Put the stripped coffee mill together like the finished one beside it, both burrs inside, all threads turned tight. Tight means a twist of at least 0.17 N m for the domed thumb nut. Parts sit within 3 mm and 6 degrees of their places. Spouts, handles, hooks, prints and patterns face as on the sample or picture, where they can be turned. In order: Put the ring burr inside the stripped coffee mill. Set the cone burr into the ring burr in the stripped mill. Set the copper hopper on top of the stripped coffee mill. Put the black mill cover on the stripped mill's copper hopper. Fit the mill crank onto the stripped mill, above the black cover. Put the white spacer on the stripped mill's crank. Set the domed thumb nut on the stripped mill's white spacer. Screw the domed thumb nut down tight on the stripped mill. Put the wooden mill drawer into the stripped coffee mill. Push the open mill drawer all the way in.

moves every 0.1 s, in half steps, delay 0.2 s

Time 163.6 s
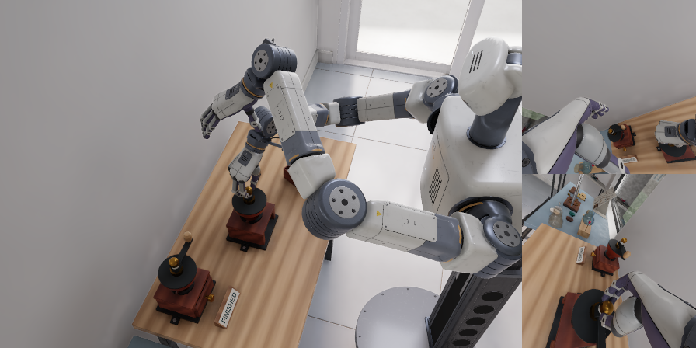C549 R476781480500600499427500431018t512530624i524562625m506564626r490540559l479540553e557761539 L474696459500600500600500493096t515512623i521394624m504394625r487393622l472396602e524681385

R497500503500544500500t511526490m499483492l500501499
R500500503500542500500r500501499
R500498503500536500500t514526490r500501499l500501499
R499500504501526499500e494500494
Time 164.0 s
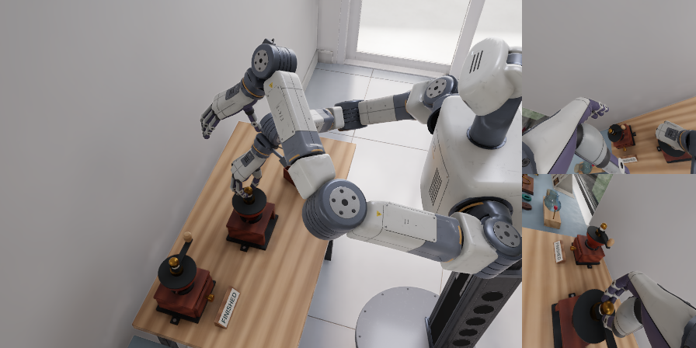C549 R476781479500600499408500461017t508530623i524560624m507565626r490541557l478541551e558764537 L474696459500600500600500493096t515512623i521394624m504394625r487393622l472396602e524681385

R500500500500490500500t516526490m498482491r500501499
Rt515525490i496486495m499485493
hold
Rm500487494
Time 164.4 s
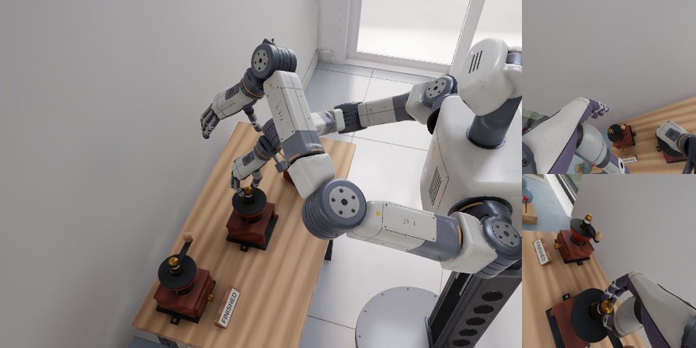C549 R476782480500600499404500473016t510531623i525563625m506562625r490542556l478542551e558764536 L474696459500600500600500493096t515512623i521394624m504394625r487393622l472396602e524681385

hold
R504500493500504500500
R504500493500510500500t513526490
R506498491499516499500
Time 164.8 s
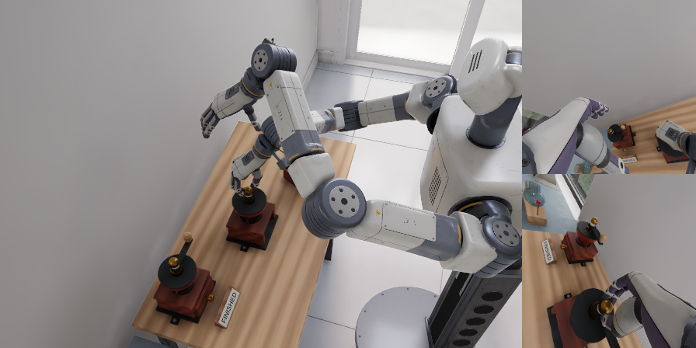C549 R475781480500600499405500469017t512531623i523564625m507562624r490543556l478542551e558764537 L474696459500600500600500493096t515512623i521394624m504394625r487393622l472396602e524681385

R506498489499520499500
R506498489500518500500t515526490
R501498499500496500500
hold
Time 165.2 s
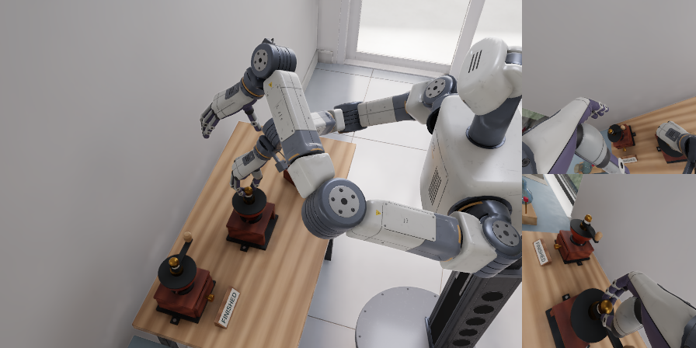C549 R476781480500600499402500479017t510531623i523564625m507562624r490543556l478542551e558765536 L473696459500600500600500493096t515512623i521394624m504394625r487393622l472396602e524681385

hold
Rt505527490
hold
R501498499500502500500
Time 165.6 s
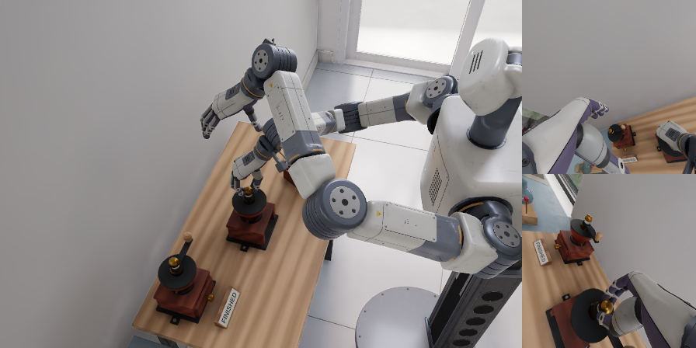C549 R476781480500600499403500477018t519530624i523563625m507562625r490543556l478542551e558764536 L474696459500600500600500493096t515512623i521394624m504394625r487393622l472396602e524681385

R501498499500510500500
R501498499500516500500t504526490i498485495
R503498497500520500500
R503498497500520500500
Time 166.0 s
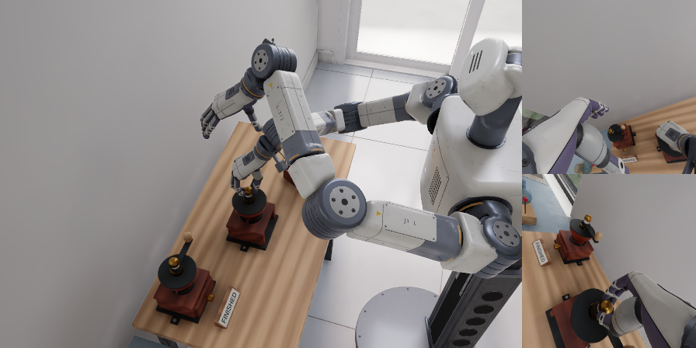C549 R476781480500600499402500481018t518530624i523563625m507562625r490543556l478542551e558765535 L474696459500600500600500493096t515512623i521394624m504394625r487393622l472396602e524681385

R503498500500520500500
R503498500500520500500
R503498500500522500500
R501498501500520500500t505526490i497487495m498484493
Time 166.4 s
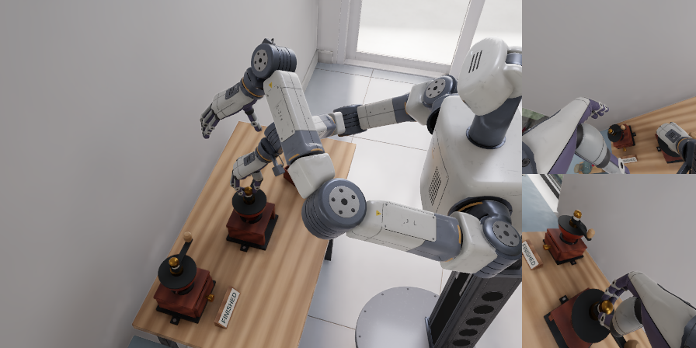C549 R476781480500600499400500492018t516530624i524563625m507563625r490543556l478542551e557766533 L474696459500600500600500493096t515512623i521394624m504394625r487393622l472396602e524681385

R503498503500514500500t500524491
R503498503501510499500
R501498504501508499500
R503498506500508500500
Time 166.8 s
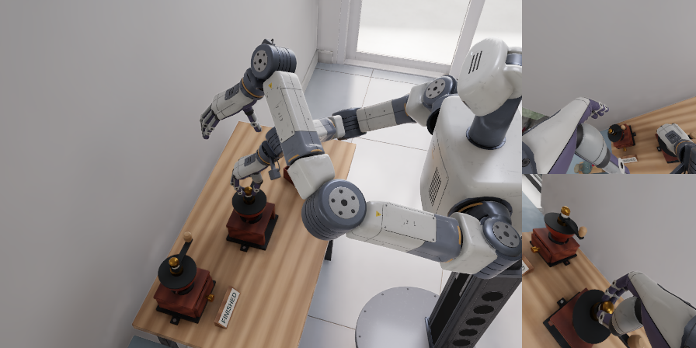C549 R476781479500600498400500505016t519531624i523562625m505564625r490543556l478542551e556767531 L473696459500600500600500493096t515512623i521394624m504394625r487393622l472396602e524681385

R503498506501508501500
R503498506501510501500t501524491i498489496m501482492
R502498507500514500500
R502498507500518500500
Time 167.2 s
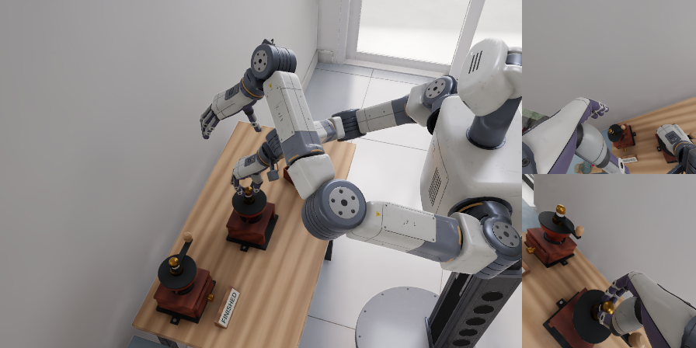C549 R476781479499600499400500509017t518531624i523561625m505565625r490543556l478542551e556767530 L473696459500600500600500493096t515512623i521394624m504394625r487393622l472396602e524681385

hold
R503498506501506499500
hold
hold
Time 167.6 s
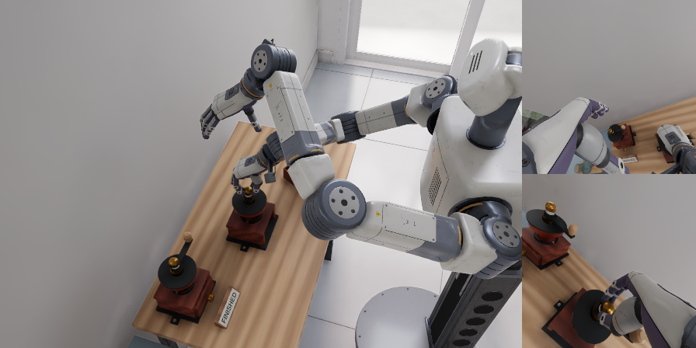C549 R476781479499600499402499518017t517531624i523561625m508565626r490543556l478542551e555767528 L473696459500600500600500493096t515512623i521394624m504394625r487393622l472396602e524681385

R503500506500508500500t501525491i499490497m497481491
R503500506500516500500
R503500508501520499500
R503500508501522499500
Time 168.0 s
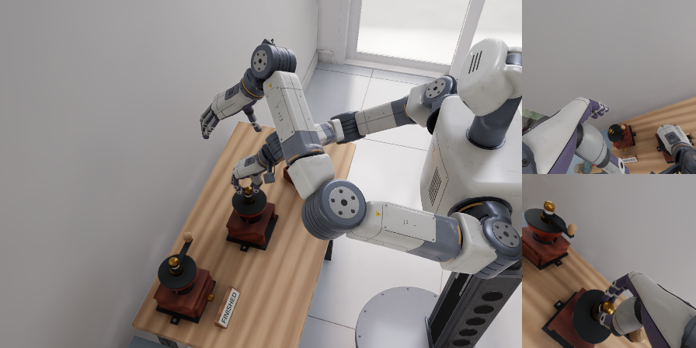C549 R476781479499600499402500521017t516531624i524561625m506565626r490543556l478542551e555768527 L473696459500600500600500493096t515512623i521394624m504394625r487393622l472396602e524681385

R502498507500522500500
R502498507500522500500
R502500507501522499500
R502500507501520499500
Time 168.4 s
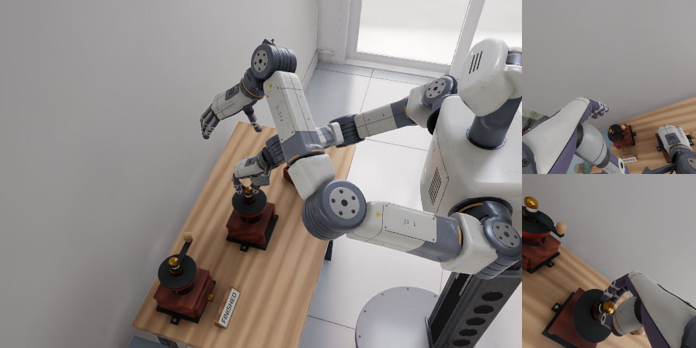C549 R476781479499600498406500535017t514531624i525561625m504565625r490543556l478542551e554768524 L473696459500600500600500493096t515512623i521394624m504394625r487393622l472396602e524681385

R503500506501520499500
R503500506501522499500
R503500506501522499500
R504500507500520500500
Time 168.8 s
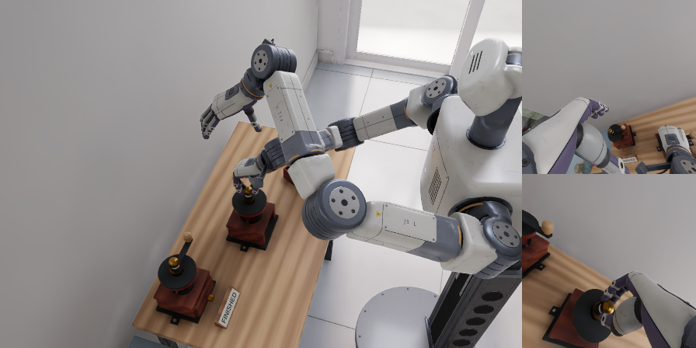C549 R476781479500600499411500546017t514531624i525561625m504565625r490543556l478542551e553768521 L474696459500600500600500493096t515512623i521394624m504394625r487393622l472396602e524681385

hold
R504500507501506499500
hold
hold
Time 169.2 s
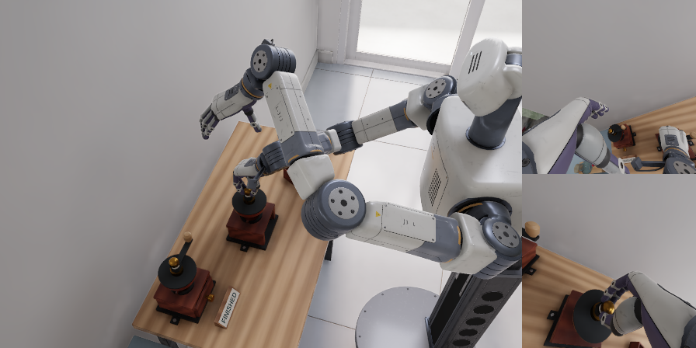C549 R475781479499600499417500556016t515531624i525560625m504565625r490543556l478542551e551769518 L473697459500600500600500493096t515512623i521394624m504394625r487393622l472396602e524681385

R501498501500500500500
Rt504524491i497492497m501480490
hold
hold
hold
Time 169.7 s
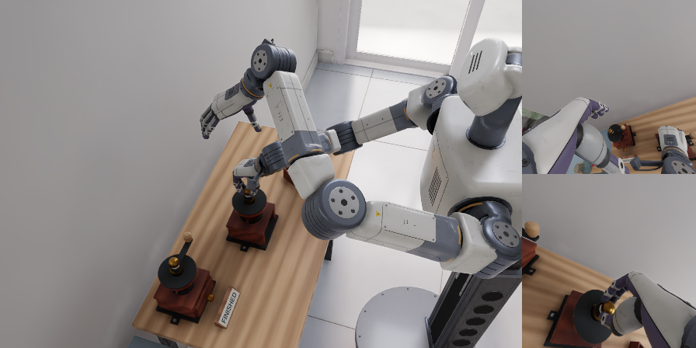C549 R475781479499600499417500556016t515531624i524560625m506565625r490543556l478542551e551768517 L474696459500600500600500493096t515512623i521394624m504394625r487393622l472396602e524681385

R501500499500500500500
hold
hold
hold
hold
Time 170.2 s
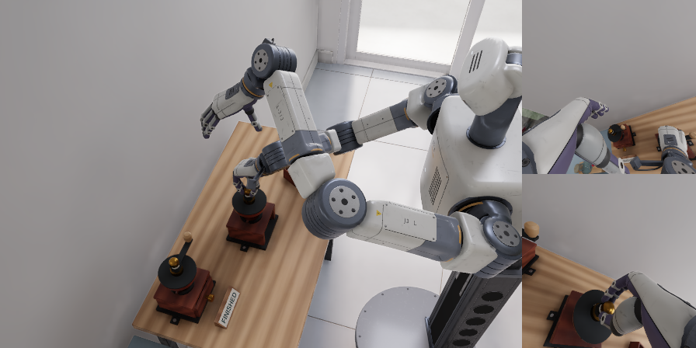C549 R475781479499600499417500556016t515531624i524560625m507565625r490543556l478542551e551768517 L474696459500600500600500493096t515512623i521394624m504394625r487393622l472396602e524681385

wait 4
R501500501t502516494i499495498m499487494
R504500504t500504499i500499500m500497499
R507500507501502499500t500499500i500502500m500501500
Rt500497500i500503500m500503500
Rt500493500i500506500m500506500r500500501l500500501
Rt499489500i500510500m499509499r500500503l500498504
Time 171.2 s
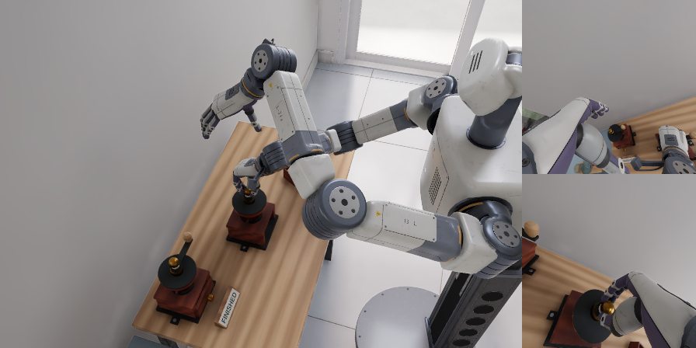C549 R475781479499600499417500556020t516530624i524562625m507567626r490543556l478542551e551769518 L474696459500600500600500493096t515512623i521394624m504394625r487393622l472396602e524681385

Rt499493500i499511500m499505500r500497505l501497504
Ri499506500r500498506l500499504
Ri499501500m500499500r500499503l501500502
Rr500500502l500500502
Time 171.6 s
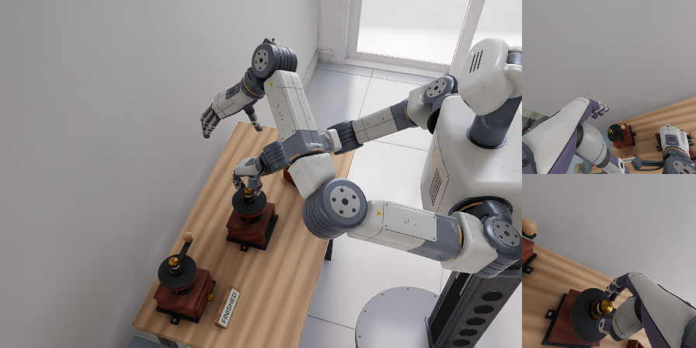C549 R476781480500600499418500557039t515520624i524574625m506575625r490541560l478539554e551769518 L474696459500600500600500493096t515512623i521394624m504394625r487393622l472396602e524681385

Rr500500502
Rl500500502
Rr500500502
Rr500500502l501500502
R500500500500496500500r500500502
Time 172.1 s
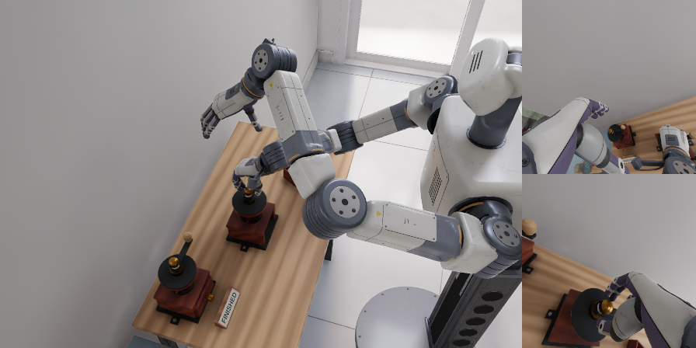C549 R476781480500600499418500557039t515520624i523574625m506574625r490540564l478540557e551769518 L474696459500600500600500493096t515512623i521394624m504394625r487393622l472396602e524681385

R500500500500482500500
R500500500500470500500l500500501
R500500500500466500500
R500500500500464500500
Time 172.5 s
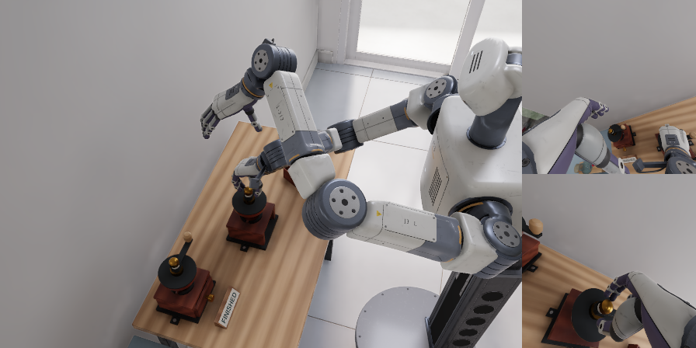C549 R476781479500600500412500547039t515520624i523574625m506574625r490540566l479539559e552769520 L474696459500600500600500493096t515512623i521394624m504394625r487393622l472396602e524681385

R500500500500464500500
R500498500499462501500
R500498500497464500500
R499500501499464499500
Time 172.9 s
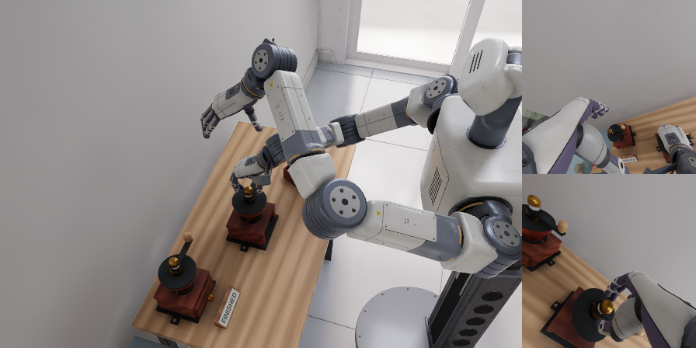C549 R476781479500600500403500522039t515520624i523574625m506574625r490540566l479539560e555768526 L474696459500600500600500493096t515512623i521394624m504394625r487393622l472396602e524681385

R499502501500464500500
R500500500500464500500
R500500500500464500500
R500500500500464500500
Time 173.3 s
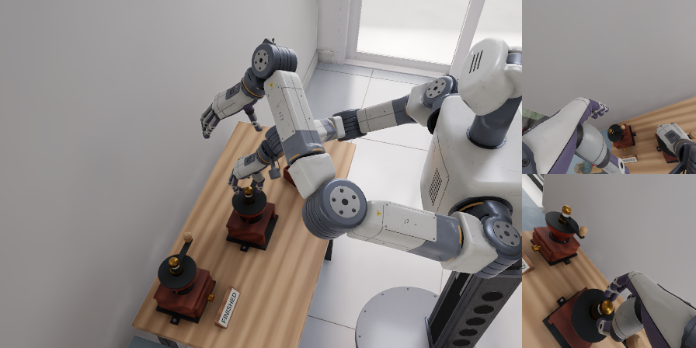C549 R476781479500600499400500496039t515520624i523574625m506574625r490540566l479539560e557767531 L474696459500600500600500493096t515512623i521394624m504394625r487393622l472396602e524681385

R500500500499464501500
R500500500499464501500
R500500500500464500500
R500500500501468501500
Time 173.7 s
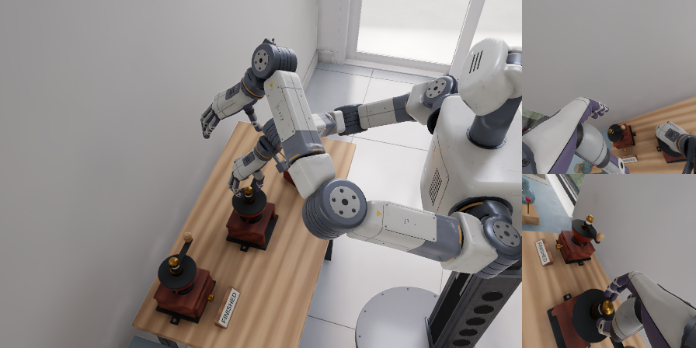C549 R476781479500600499404500473039t515520624i523574625m506574625r490540566l479539560e558765534 L474696459500600500600500493096t515512623i521394624m504394625r487393622l472396602e524681385

R500498500501482501500
hold
hold
R500502500499500499500t500502500i500498500m500498500
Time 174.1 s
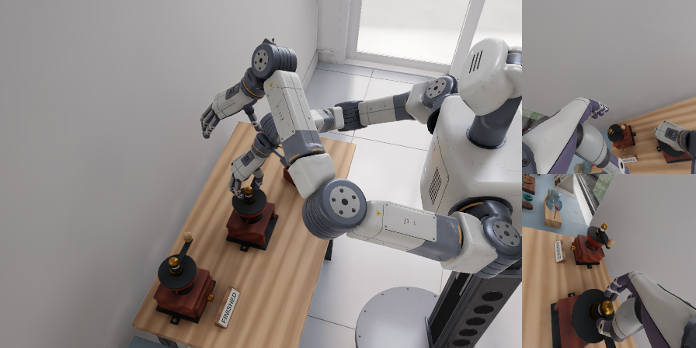C549 R476781479500600500410500456039t515520624i523574625m506574625r490540566l479539560e558764537 L474696459500600500600500493096t515512623i521394624m504394625r487393622l472396602e524681385

Rt500504500i500496500m500495500
R499502501t500504500i500496500m500495500
Rt500504500i500496500m500495500
Rt500503500i500496500m500495500
Rt500503500i500496500m500495500
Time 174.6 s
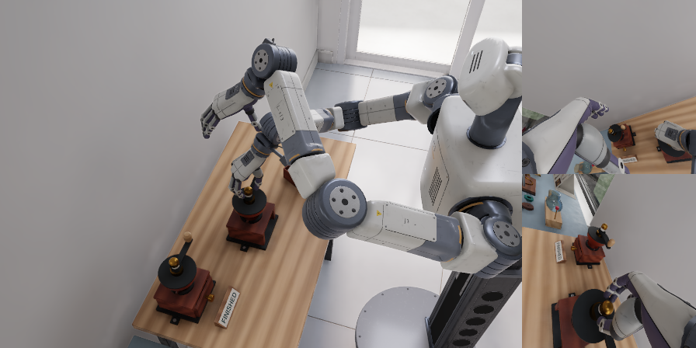C549 R476781479500600500410500456032t515523624i523570625m506570625r490540566l479539560e558764537 L474696459500600500600500493096t515512623i521394624m504394625r487393622l472396602e524681385

Rt500503500i500496500m500495500
Rt500504500i500496500m500500499
Rt500504500i500496500m500500499
Rt500501500i501500500m500498499
Rt501515496i499493498m499490497r500500499l500500499
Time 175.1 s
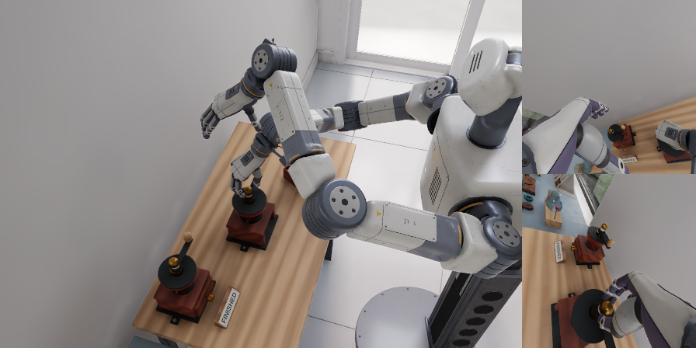C549 R476781480500600500410500456022t515528624i524564626m507566625r490540566l479539560e558764537 L474696459500600500600500493096t515512623i521394624m504394625r487393622l472396602e524681385

Rt503529488i498485494m499483493r500500497l500500497
Rt505538481i497480492m499479490l501500497
Rt504537482r500500497
Rt504537482i496481493m499479490r500500497l501501498
Ri496482493l500500498
Rr500500497l500500498
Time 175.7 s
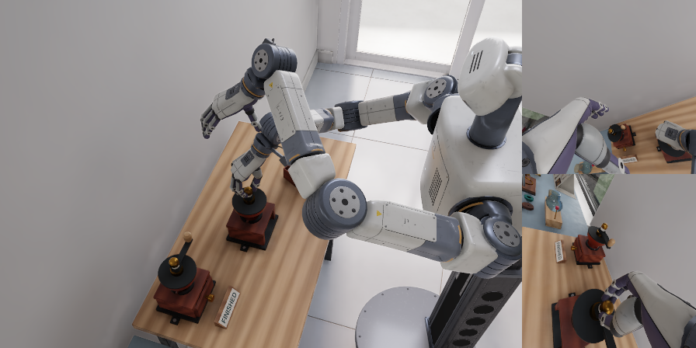C549 R476781479500600500410500456017t516531624i525562625m507564625r490540562l479539556e558764537 L474696459500600500600500493096t515512623i521394624m504394625r487393622l472396602e524681385

Rt504535484i497483493m496480491r500500497l500500498
R501500501t503528489i498487496m496484494l500501498
Rt503529488i498487495m497483493r500501497l500501498
R500500503500510500500t504534485i498484494m499480491l500501498e500496503
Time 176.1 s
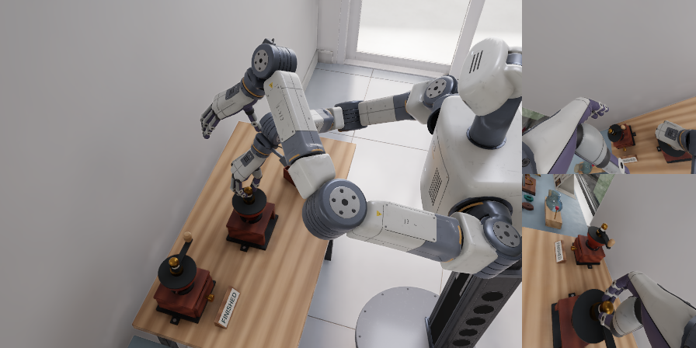C549 R476781479500600500410500456017t515530624i523562625m507564625r490540559l479540554e558764537 L474696459500600500600500493096t515512623i521394624m504394625r487393622l472396602e524681385

R500500503500524500500t505537482i497482493m500478490
R499500504500536500500m500478489r499501499l500501499
R499500501500538500500
R500500503501538499500i496484493m499477489r499502499
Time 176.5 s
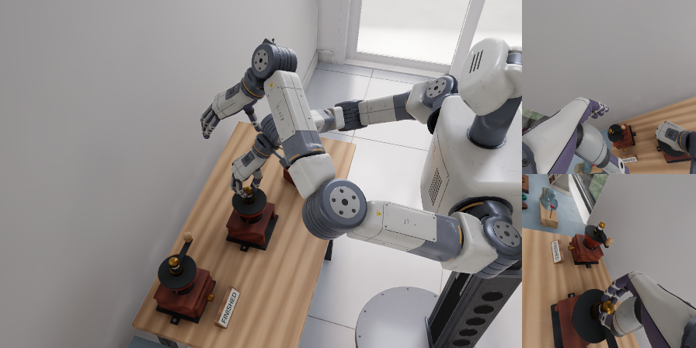C549 R476781479500600499406500466017t514531624i525561625m507565626r491541557l478541551e558764536 L474696459500600500600500493096t515512623i521394624m504394625r487393622l472396602e524681385

R497500503500538500500
R496500504500536500500i495482492
R499500501500534500500
R499498501501534499500t510536482i496479491m505483491
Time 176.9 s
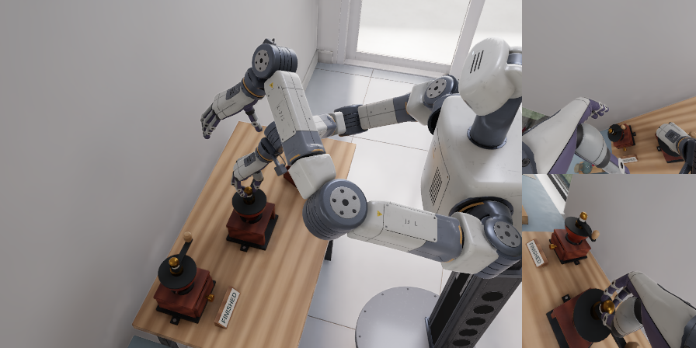C549 R476781479500600499400500492014t511532623i525562625m500560624r490543556l478542551e557766532 L474696459500600500600500493096t515512623i521394624m504394625r487393622l472396602e524681385

R499500501501534499500
R500500500500526500500
R501500496500518500500
R501500493500512500500t511537482m497483492
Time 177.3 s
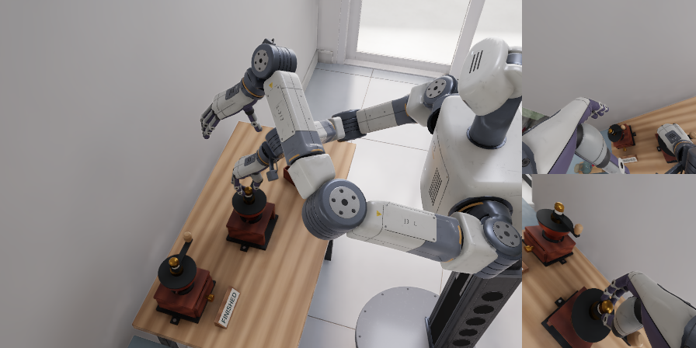C549 R476781480500600500401500513015t510532623i527562625m507562625r490543556l478542551e556767529 L474696459500600500600500493096t515512623i521394624m504394625r487393622l472396602e524681385

R501500493500508500500
R501500493500508500500t513537481i494478490
R501500493500508500500
R501498493500506500500t515537481i493478490m497482491
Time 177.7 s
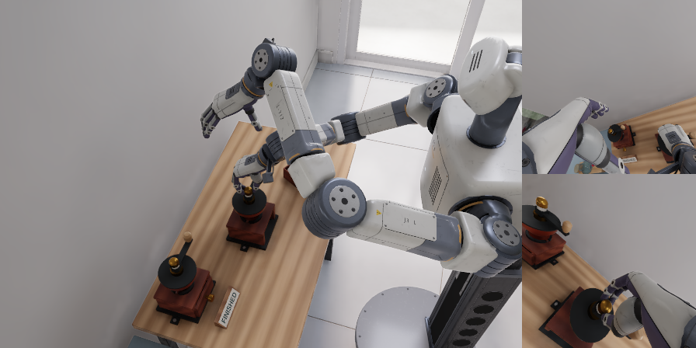C549 R476781480500600500403500523015t510532623i527562625m508562625r490543556l478542551e555768527 L474696459500600500600500493096t515512623i521394624m504394625r487393622l472396602e524681385

hold
Rt515536481i491477489
Rt516536481m502488494
R498498493499500499500i492475488
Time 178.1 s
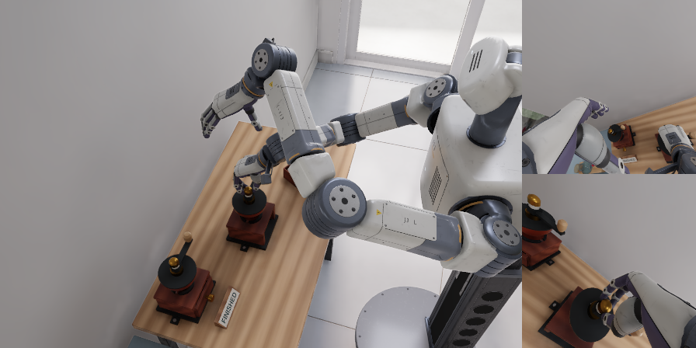C549 R476781480500600500404500528012t511533623i528562625m504557623r490543556l478542551e555768526 L474696459500600500600500493096t515512623i521394624m504394625r487393622l472396602e524681385

Ri489474487m501490495
hold
Ri499475490m499492496
R497498483499504501500i495473488m500496498
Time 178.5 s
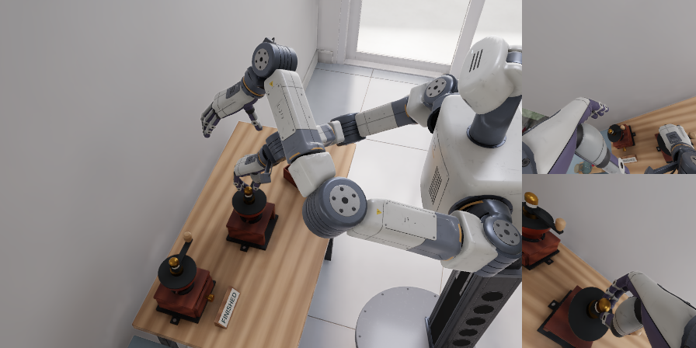C549 R476782481500600500404500529013t514532623i521565625m507556623r490543556l478542551e555768526 L474696460500600500600500493096t515512623i521394624m504394625r487393622l472396602e524681385

R497498480499510501500i493471487m500503502
R495498479500512500500t511537481i491471486
R494498477500512500500
R494498480497514500500
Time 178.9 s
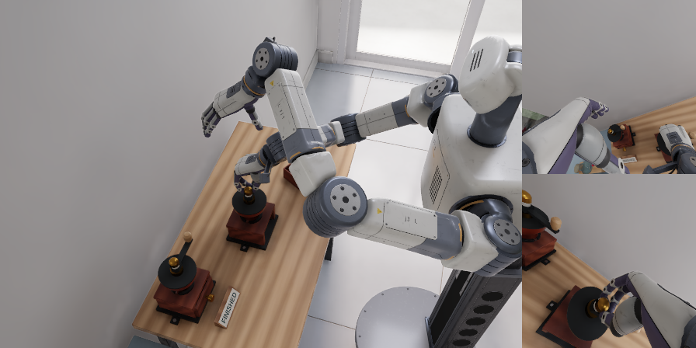C549 R476782482500600500406500535009t514533623i527564625m505550621r490543556l478542551e554768524 L474696460500600500600500493096t515512623i521394624m504394625r487393622l472396602e524681385

R496498482497514500500t507534483i496479492m500493496
R494500483499514501500
R493500482500514500500
R496498482499514499500
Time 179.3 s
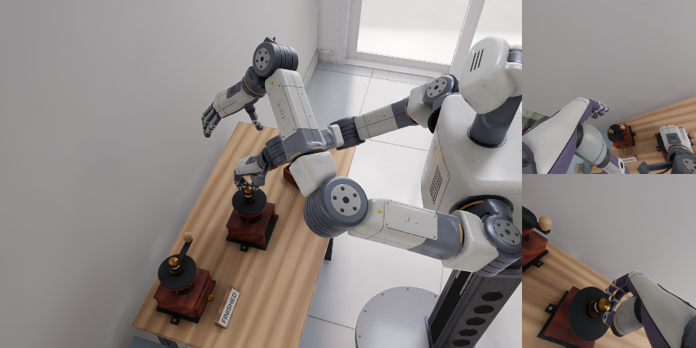C549 R477781481500600500411500545007t509536622i524565625m505551621r490543556l478542551e553769521 L474696460500600500600500493096t515512623i521394624m504394625r487393622l472396602e524681385

R497498480497514500500t514527487i497476491m500490495
R497498480499514501500
R498498479500514500500m501488494
Rt515527486i496477491m504487493
